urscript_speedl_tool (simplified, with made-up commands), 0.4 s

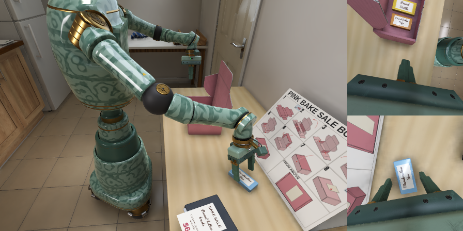R 268 561 443, 17 95 -25, -81 -1 -58, 74. L 108 442 1030, 1 93 -37, -100 0 -2, 0. Base. Camera 603, 1 57 82, 100 -1 0

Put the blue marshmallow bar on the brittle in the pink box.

right: speedl(in_tool([-0.001, 0.002, 0.046, 0.00, 0.00, 0.00]), a=5)
right: rq_move(84)
left: speedl(in_tool([0.000, 0.000, 0.000, 0.00, 0.00, 0.00]), a=5)
left: rq_move(255)
set_base([0.000, 0.000, 0.000])
